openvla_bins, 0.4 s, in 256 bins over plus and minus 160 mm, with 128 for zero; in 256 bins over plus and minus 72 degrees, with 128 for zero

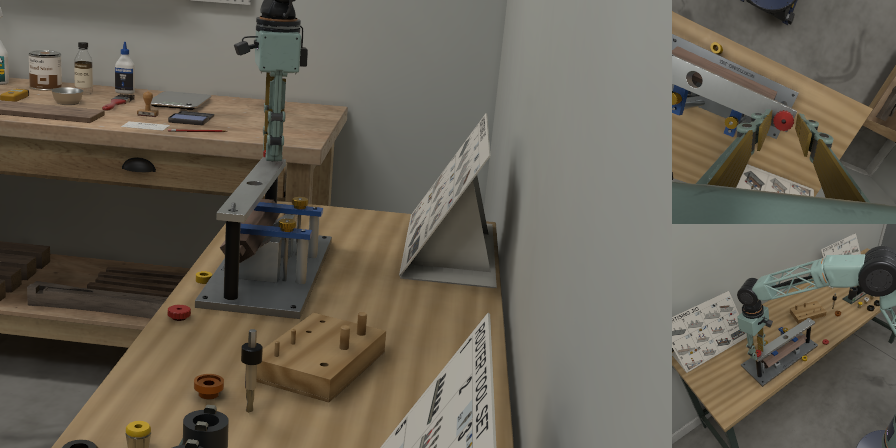R -132 -163 2116, -6 95 30, -16 -31 94, 49. Camera 1558, 6 -95 -30

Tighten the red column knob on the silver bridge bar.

128 128 128 128 125 127 2
